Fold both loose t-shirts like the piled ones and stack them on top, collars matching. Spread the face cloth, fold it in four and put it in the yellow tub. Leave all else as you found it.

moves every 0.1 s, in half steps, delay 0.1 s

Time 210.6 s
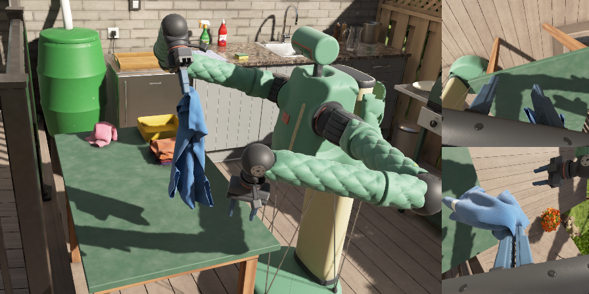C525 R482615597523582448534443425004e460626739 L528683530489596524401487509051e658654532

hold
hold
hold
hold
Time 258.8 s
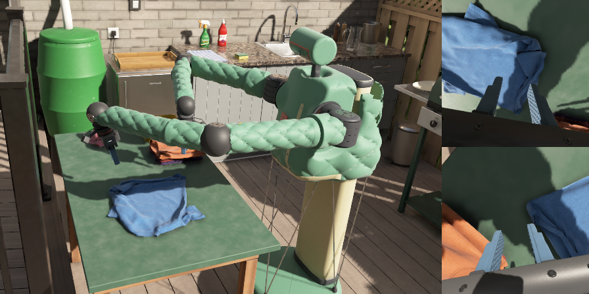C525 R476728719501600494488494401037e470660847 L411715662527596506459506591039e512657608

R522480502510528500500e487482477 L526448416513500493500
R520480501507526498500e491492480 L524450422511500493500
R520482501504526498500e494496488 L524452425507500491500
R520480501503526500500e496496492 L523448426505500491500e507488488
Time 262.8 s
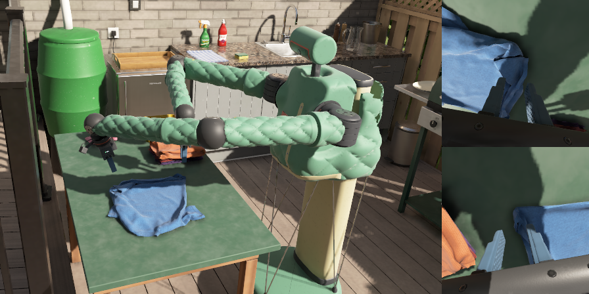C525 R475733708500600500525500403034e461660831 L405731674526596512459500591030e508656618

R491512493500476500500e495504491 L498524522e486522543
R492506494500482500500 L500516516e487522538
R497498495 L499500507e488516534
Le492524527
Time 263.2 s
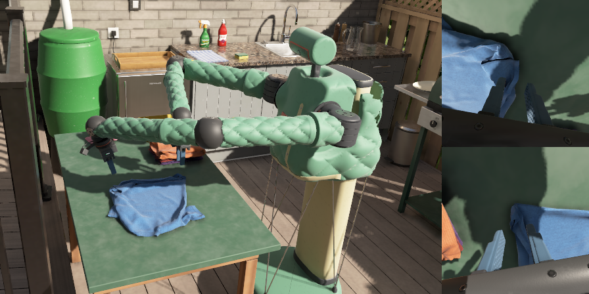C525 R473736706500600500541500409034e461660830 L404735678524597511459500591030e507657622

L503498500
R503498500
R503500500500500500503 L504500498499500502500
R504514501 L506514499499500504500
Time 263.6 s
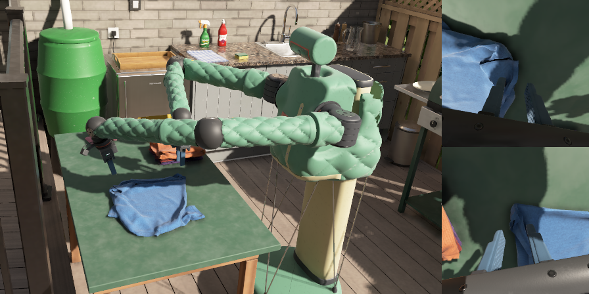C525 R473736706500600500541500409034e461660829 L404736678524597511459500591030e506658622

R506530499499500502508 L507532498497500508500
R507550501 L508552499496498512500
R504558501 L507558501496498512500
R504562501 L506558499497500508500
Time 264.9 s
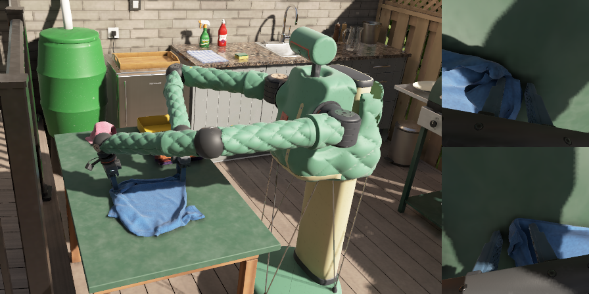C525 R473757707500600500541500409042e460670828 L405756678516598507459500591030e507666620

R504496495502498501486 L505496497499500502489
R504496495500500500500 L507496495
R504498495500500500492 L505496494502500501495
R502498497500500500500 L505496494
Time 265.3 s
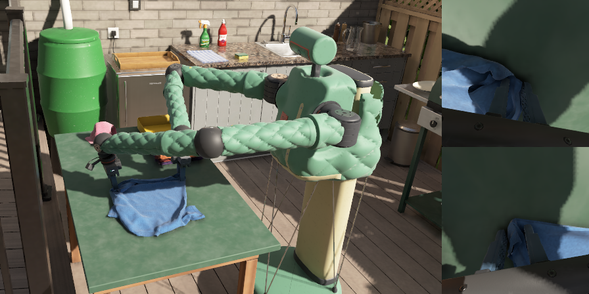C525 R474756706499600500541500409028e460670827 L406756678515599506459500591019e507666619

R504498495500500500493 L504496495500500500495
L504496495
R505496497500500500495 L504496495500500500497
L505496494
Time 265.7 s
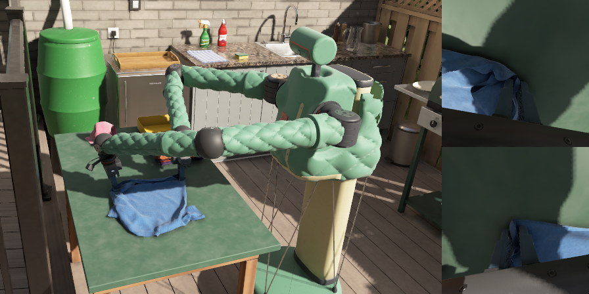C525 R474757706500600500541500409013e460670827 L406756677515599507459500591009e507666619

R504496495500500500495 L505498494500500500495
R504498495
L505496497
hold
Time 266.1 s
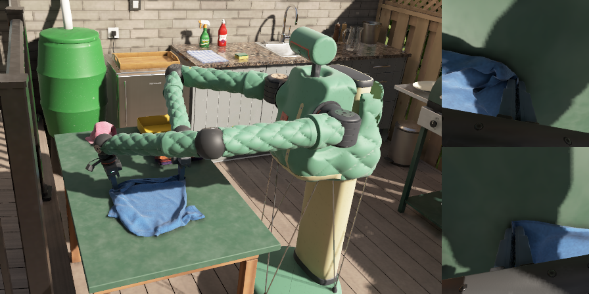C525 R474756705500600500541500409004e459670826 L406756676515599507459500591003e508666618

hold
L503498500
hold
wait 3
R502482497 L503482500500500503500
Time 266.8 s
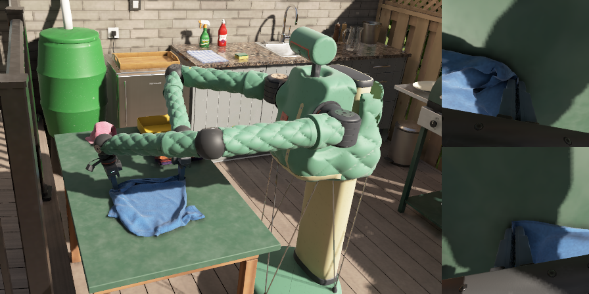C525 R474756705500600500541500409004e459670826 L406756676516599507459500591003e508665617

R504464495 L503466500499500504500
R505446494 L504448501498500509500
R505440497 L506442502497500510500e502466501
R504436498 L506438502497498510500e500464503
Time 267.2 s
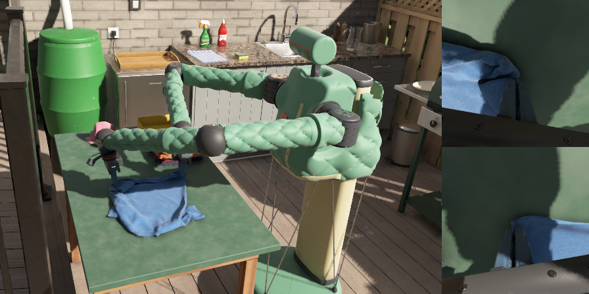C525 R474749704500600500541500409004e459668826 L407749677511599506459499591003e509661615

R504434498 L504434501495500509500
R504432498 L503434502495500509500
R504434498e501470496 L505434504497500508500
R501440498 L506440505498500506500
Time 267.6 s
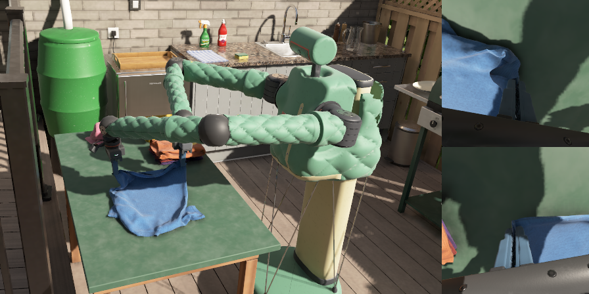C525 R475736704500600500541500409004e460662827 L407736677505600502459500591003e511650612

R501446498 L505444504498500506500
R503456500 L505454504498500506500
R503468500 L503468502499500504500
R503482500 L503480500
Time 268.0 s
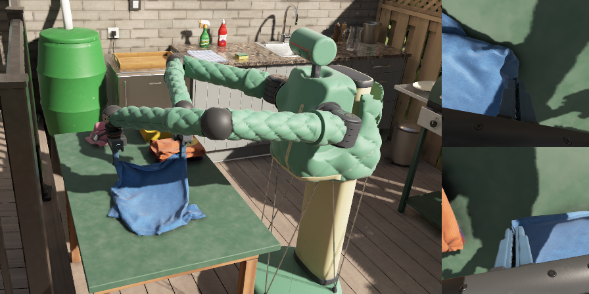C525 R475726704500600500541500409004e460657828 L407726678501600501459500591002e512644611

R503492500 L503492500
hold
R503498500502502501500
hold
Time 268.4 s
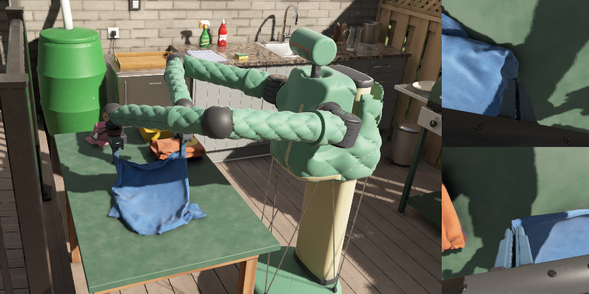C525 R475725704500600500541500409004e461656828 L407725678500600501459500591002e513642611

R504496498
hold
hold
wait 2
R504476495498500503500e499490494 L506474492499500504500
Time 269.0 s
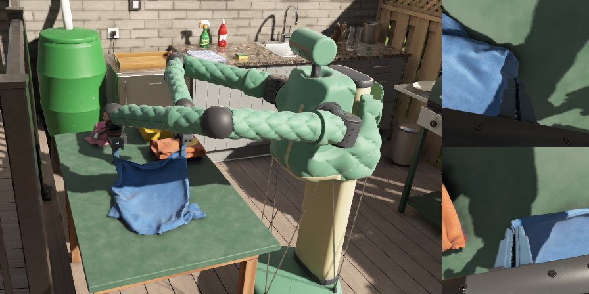C525 R475725704499600500541500409004e460656828 L407725678500600501459500591002e513642611

R507450491498500506500e498476496 L510448485497500508500
R511422486497500510500e499466489 L514418476496500512500
R515410481496498512500e499464492 L518410471494500513500
R513402477494500513500e499462489 L517402465494500513500
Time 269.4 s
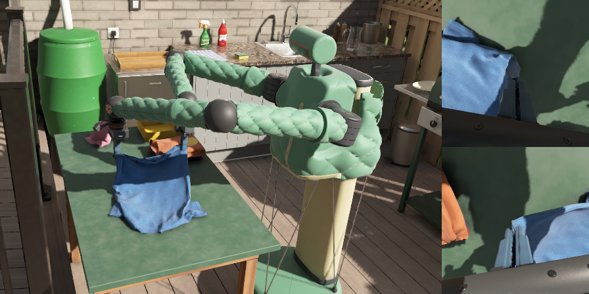C525 R476715703495600498541501409004e460650827 L409715675494600498459499591002e516635607

R513400474494500513500e498456483 L516400464494500513500
R515408474496500512500e497458478 L516406464493500512500
R516406470494500511500e499456476 L517406462493500512500
R518408468495500509500e498456470 L520406462495500509500
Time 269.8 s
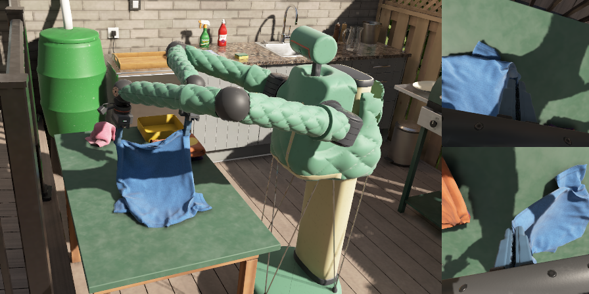C525 R478695697486599494541500409004e461640824 L412695668485599493459500591002e523622601

R519408466497500508500e497456465 L521406461497498508500
R521408461498500509500e495454458 L521408458497500508500
R522406456498500509500e495454455 L520408455497500508500
R523410455497500508500e498454450 L522410456498500506500
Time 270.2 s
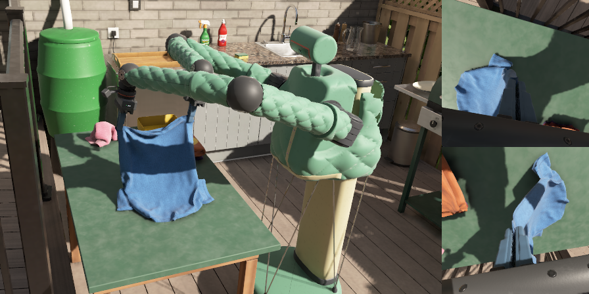C525 R482676690480598491541500409004e461629817 L416676659479597490459500591002e532611595

R524410453497500508500e501450450 L522408456498500506500
R526410451497500508500 L522410453497500508500
R524412450497500508500 L524412450497500508500
R525412449497500508500 L524412450497500508500
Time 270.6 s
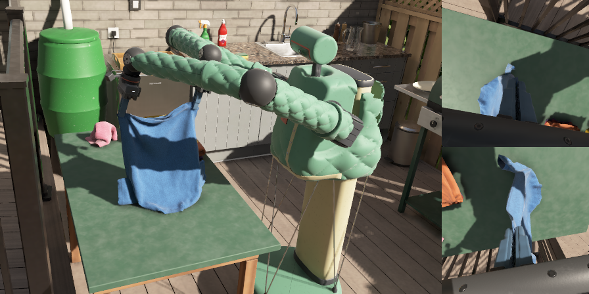C525 R486658681475596489541500409004e462617807 L420658650474596488459500591002e541603589

R525416449497500508500e508454442 L525416449497500508500
R528414446497500508500e512450440 L524414447497500508500
R528416446497500508500e513452439 L526416444497500508500e535478482
R529420444497500508500e514456437 L527418443497500508500e533482480
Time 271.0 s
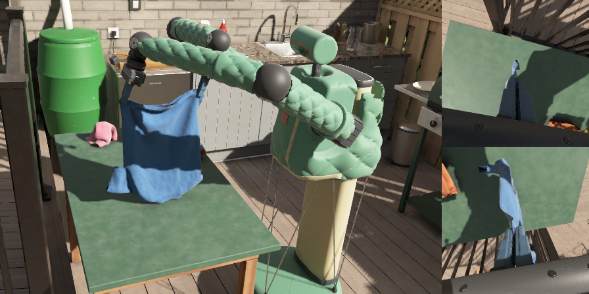C525 R491641670470595487541500409004e464606795 L424641640470594486459500591002e550596584

R527420443497500508500 L527420440497500508500e535486479
R530422440497500508500 L527422440498500506500e532490479
R530424440497500508500 L527424440498500506500e531490481
R527428443497500508500 L527428443497498508500
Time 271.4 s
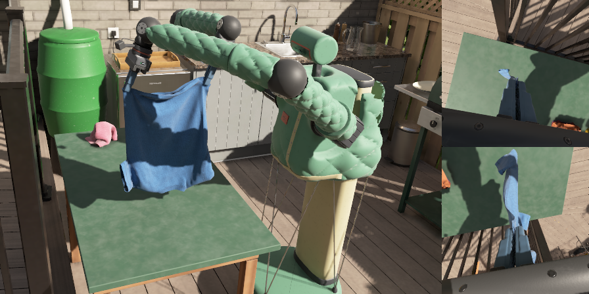C525 R497625658466593484541500409004e469595783 L430625628465592485459500591002e560591579

R525438449497500508500 L527436447
R521452461 L521450461498500506500
R515466474498500503500 L514466473
R507480488499500502500 L507480488
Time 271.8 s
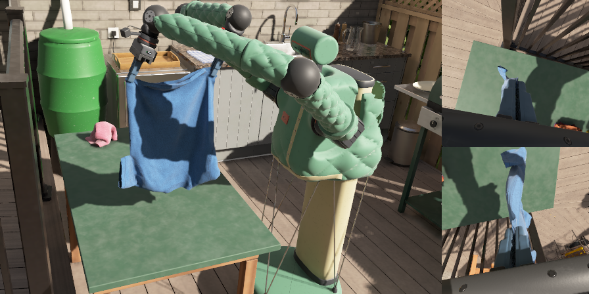C525 R502614648462591483541500409004e474586772 L435614617461591483459499591002e568588575

hold
hold
hold
hold
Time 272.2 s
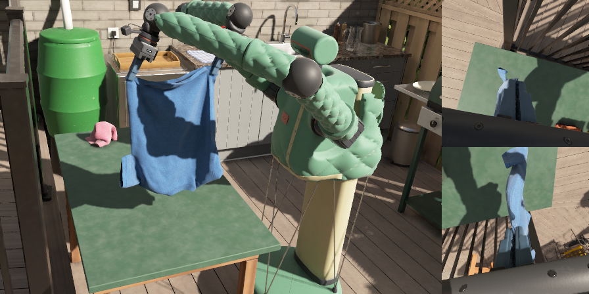C525 R502613647462591483541500409004e475585770 L435613616461590483459500591002e569588574

hold
hold
hold
R502496504
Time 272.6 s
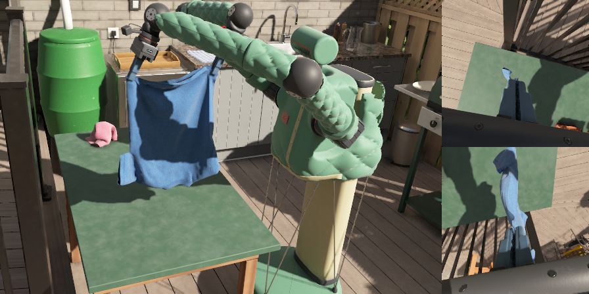C525 R502613646462591483541500409004e475585769 L435613616461590483459500591002e570588574

hold
hold
hold
hold
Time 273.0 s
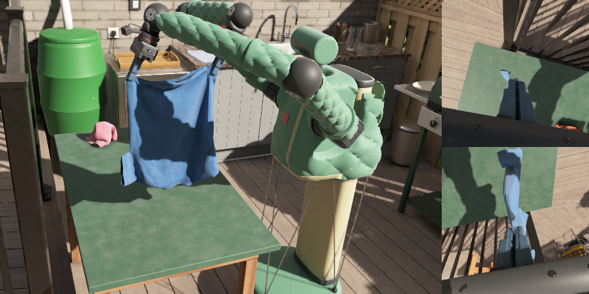C525 R502613647462591483541500409004e475585769 L435613616461590483459500591002e570588574

hold
L502496507
R501496506 L501496508
hold
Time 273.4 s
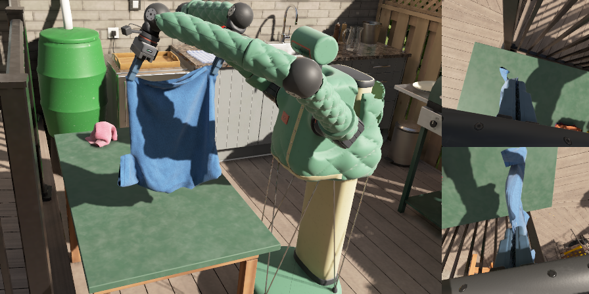C525 R502613646462591483541500409004e475585769 L435613616461590483459500591002e570588574

hold
R502498504
R502498504
hold
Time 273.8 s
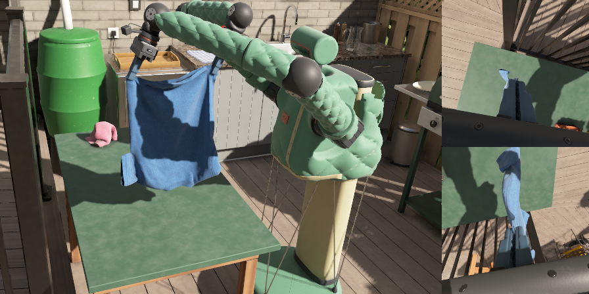C525 R502613647462591483541500409004e475585770 L435613616461590483459500591002e569588574

hold
hold
hold
hold
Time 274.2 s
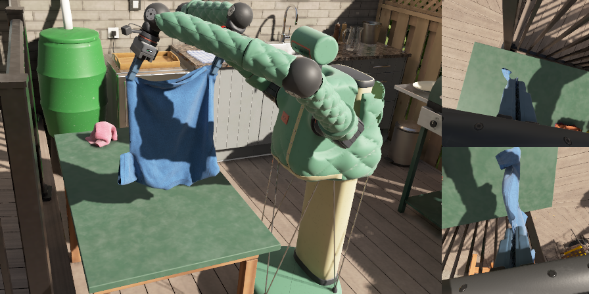C525 R502613647462591483541500409004e475585770 L435613616461590483459500591002e569588574

hold
hold
hold
hold
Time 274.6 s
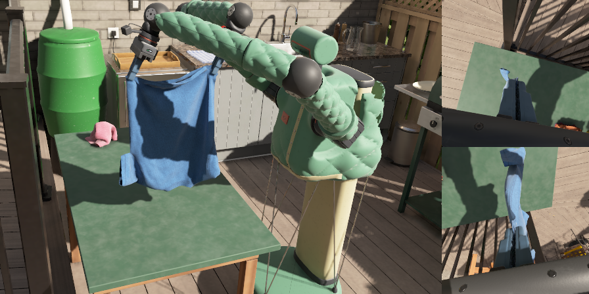C525 R502613647462591483541500409004e475585770 L435613616461590483459500591002e569588574

hold
hold
hold
hold
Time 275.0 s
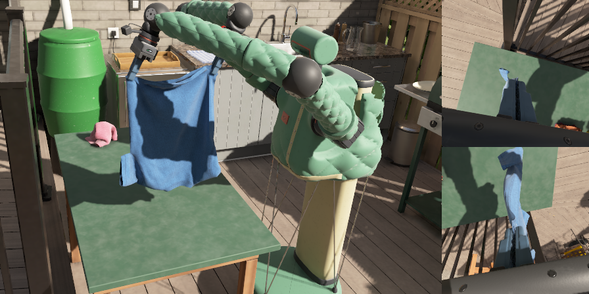C525 R502613647462591483541500409004e475585770 L435613616461590483459500591002e569588574

hold
hold
hold
hold
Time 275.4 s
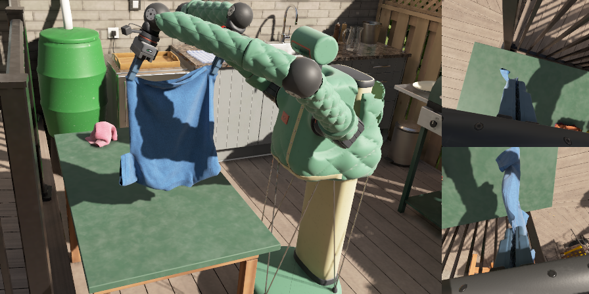C525 R502613647462591483541500409004e475585770 L435613616461590483459500591002e569588574

hold
hold
hold
hold
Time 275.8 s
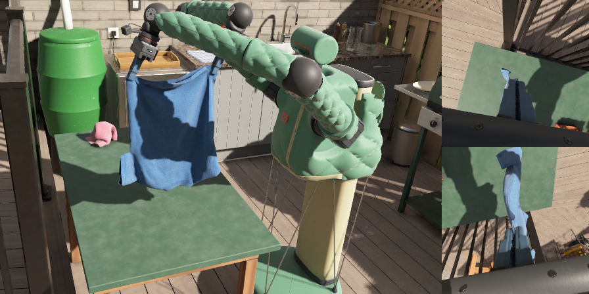C525 R502613647462591483541500409004e475585770 L435613616461590483459500591002e569588574

hold
hold
hold
hold
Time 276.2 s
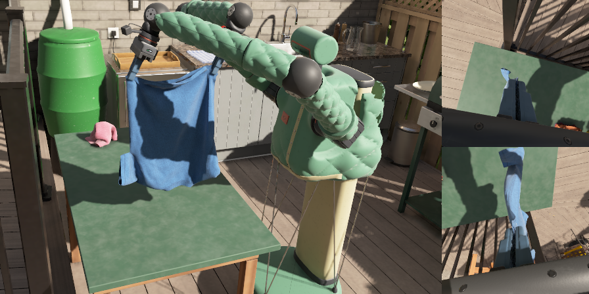C525 R502613647462591483541500409004e475585770 L435613616461590483459500591002e569588574

hold
hold
hold
hold
hold
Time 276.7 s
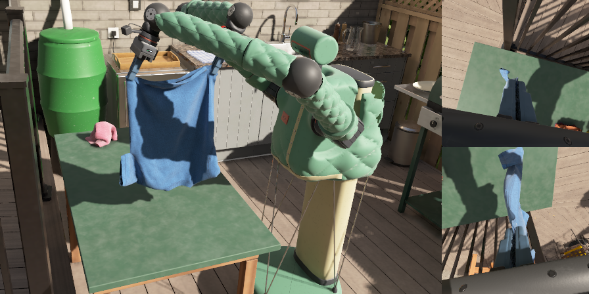C525 R502613647462591483541500409004e475585770 L435613616461590483459500591002e569588574

hold
hold
hold
hold
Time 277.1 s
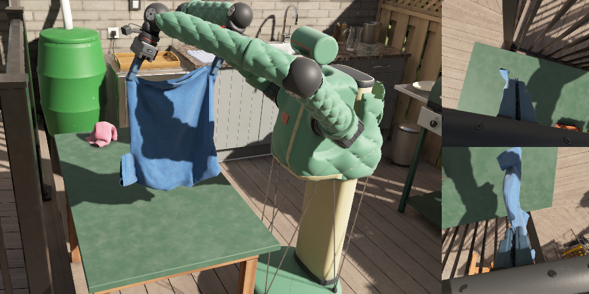C525 R502613647462591483541500409004e475585770 L435613616461590483459500591002e569588574

hold
hold
hold
hold
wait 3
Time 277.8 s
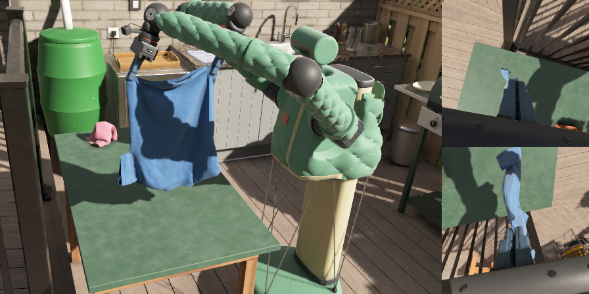C525 R502613647462591483541500409004e475585770 L435613616461590483459500591002e569588574

hold
hold
hold
R511496486 L508496486
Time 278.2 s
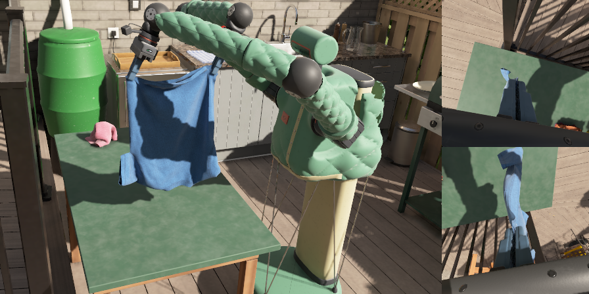C525 R502613647462591483541500409004e475585770 L435613616461590483459500591002e569588574

R520496468 L514496466
R532498446e510494439 L523496442e517516475
R538498433e515492430 L529498428e522518472
R539498429e517494424 L531496425e525520469
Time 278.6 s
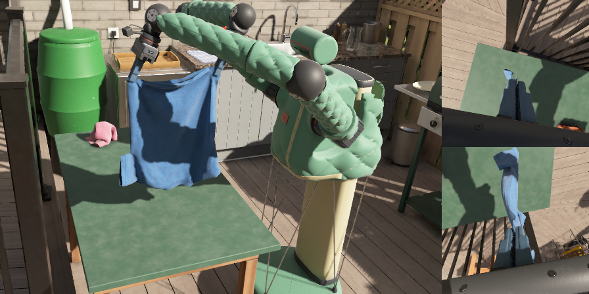C525 R505613641462591483541500409004e477584763 L437613610461590483459500591002e573589571

R537498430499500502500 L530496427
R535498433 L527496430
R534496435 L526498431498500499500
R534498435 L526496431
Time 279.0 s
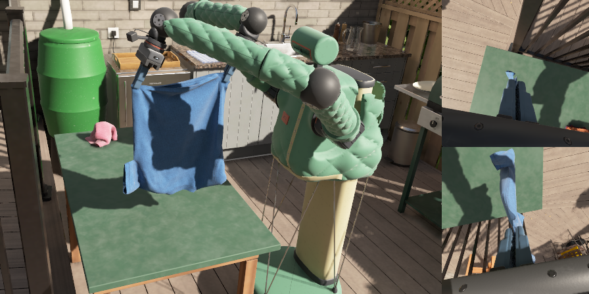C525 R513613626461591483541500409004e482581748 L443613594461590483459499591002e581592563

R535498433 L529496428e524520473
R536498432 L531496428e525520474
R537496430 L533494429e524522476
R537498427 L534496425e523526475
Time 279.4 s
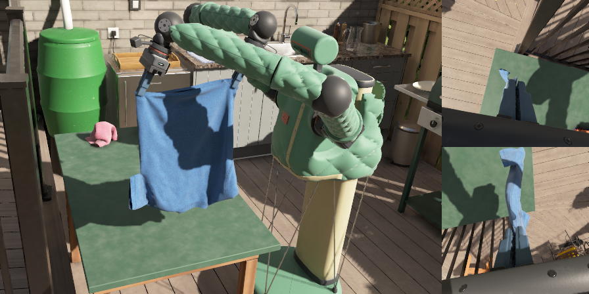C525 R520613611462591483541500409004e488579733 L449613579461591483459500591002e589595558

R536500422 L535500420e527528473
R539506419 L536506419e528530471
R540508417 L537508417e528532471
R540510417 L539510419e530532472
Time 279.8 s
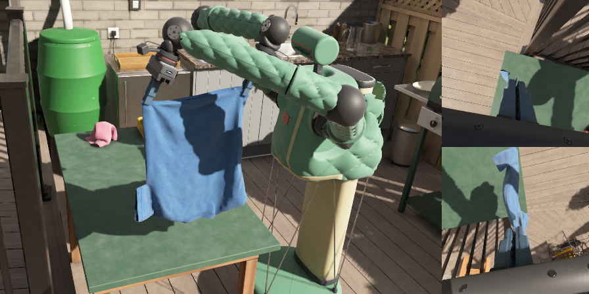C525 R528614595461591483541500409004e496580718 L456613562461591483459500591002e597599552

R536512422 L539512421e527532475
R532516434 L535514433
R526518444 L529516444
R518520461 L520520462
